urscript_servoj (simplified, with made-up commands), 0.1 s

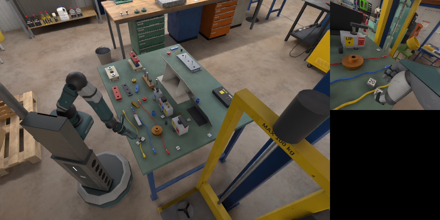R joints 89 27 142 -31 31, 98 -428 75, 31 -13 -94, -40 -92 0, 43, tips 15 18 124, 21 76 125, 4 76 125. Torso joints 719. Base. Camera -533 -776 1226, 62 13 -77, 20 -98 0
servoj([1.5564, 0.4741, 2.4828, -0.5346, 0.5462])
rq_move(141)
set_thumb([0.015, 0.018, 0.124])
set_index([0.021, 0.076, 0.125])
set_middle([0.004, 0.076, 0.125])
set_torso([0.719])
set_base([0.000, 0.000, 0.0000])

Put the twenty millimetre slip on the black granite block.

servoj([1.5579, 0.4754, 2.4813, -0.5344, 0.5459])
set_thumb([0.015, 0.018, 0.125])
set_index([0.021, 0.076, 0.126])
set_base([0.008, 0.000, 0.0245])
